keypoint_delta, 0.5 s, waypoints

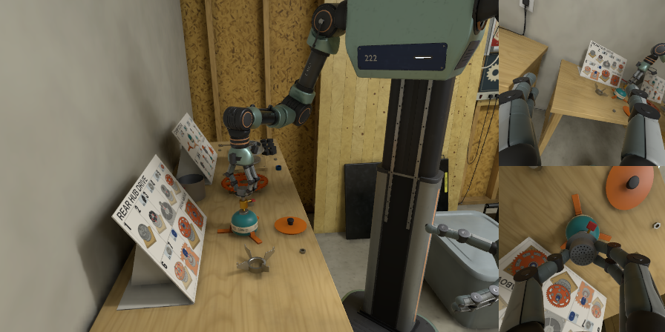R -44 438 933, -1 100 0, 80 0 -61, 32, tips 0 -25 145, 12 25 147, -12 23 146. L 341 386 467, -99 7 15, 11 -38 92, 126, tips 0 75 145, 12 -74 147, -12 -74 147. Base. Camera 598, -2 36 93, 100 5 0

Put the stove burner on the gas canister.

R499509500511501490488501508t500514496i500488497m500491497 L500500500500500500500500500 B500500500
